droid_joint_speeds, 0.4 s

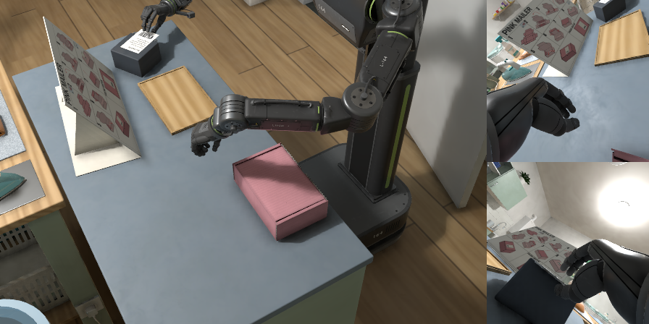R joints 28 71 -59 59 34 60 43, 535 -480 942, 75 42 -50, 44 25 87, 22, tips 13 22 104, 20 56 106, 5 57 105, -8 34 56, -18 33 50. L joints 74 37 -70 70 92 -65 -21, 626 160 997, -10 -4 -99, -64 77 4, 8, tips 13 -29 105, 18 -50 105, 4 -50 105, -11 -50 102, -23 -52 92. Torso joints 757. Base. Camera 1013 1122 2089, -30 -60 -75, -87 49 -5

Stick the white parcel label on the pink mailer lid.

[0.00, 0.00, 0.00, 0.00, 0.00, 0.00, 0.00, 0.88, 0.000, 0.013, 0.000, 0.001, -0.018, -0.001, 0.000, -0.018, 0.000, 0.000, 0.000, 0.000, 0.000, 0.000, 0.000, 0.00, 0.00, 0.00, 0.00, 0.00, 0.00, 0.00, 0.89, 0.000, 0.000, 0.000, 0.000, 0.000, 0.000, 0.000, 0.000, 0.000, 0.000, 0.000, 0.000, 0.000, 0.000, 0.000, 0.000, 0.000, 0.000, 0.000]
